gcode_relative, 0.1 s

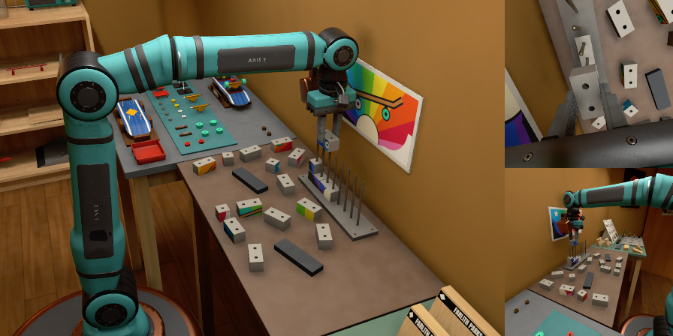R 628 -169 173, 0 0 -100, -98 17 0, 29. Camera -141 -1042 801, 45 72 -53, 85 -53 0

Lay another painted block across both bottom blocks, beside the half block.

G91 G1 X0.0 Y0.1 Z-5.9 A0.0 B0.0 C0.0 S0.4
